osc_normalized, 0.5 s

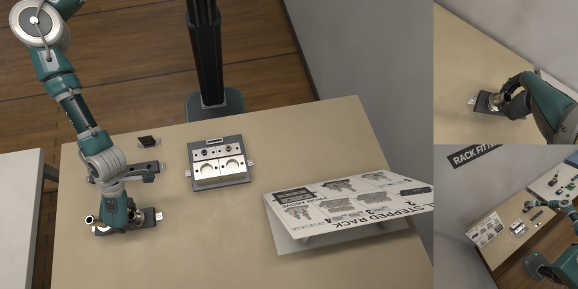R 698 -307 96, -1 0 -100, 97 -24 -1, 19, tips 15 28 124, 25 62 126, 6 61 125, -10 40 59, -21 40 54. Base. Camera 824 -29 869, -38 0 -93, 14 99 -5

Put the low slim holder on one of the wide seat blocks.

[-0.095, 0.217, 0.426, 0.000, 0.000, 0.000, 0.91, 0.003, 0.010, -0.006, -0.006, -0.007, -0.006, -0.003, -0.011, -0.008, -0.003, 0.005, -0.006, -0.001, 0.003, -0.006, 0.000, 0.000, 0.000]
